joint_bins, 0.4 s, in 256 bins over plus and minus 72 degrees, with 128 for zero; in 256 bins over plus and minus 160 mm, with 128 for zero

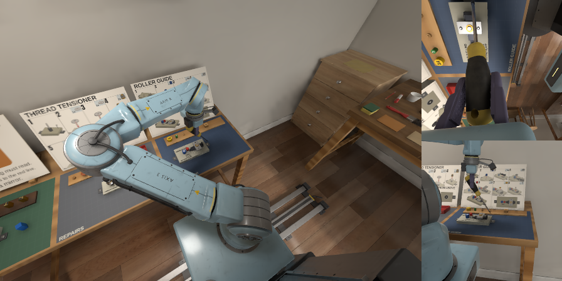R joints -54 65 -99 125 -83 -104 38, 436 -10 201, -2 6 -100, -97 -22 1, 33. Torso joints 550. Camera 7 149 712, 55 -30 -78, -48 -88 0

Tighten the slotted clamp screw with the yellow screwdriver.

91 154 136 149 113 188 131 0 128
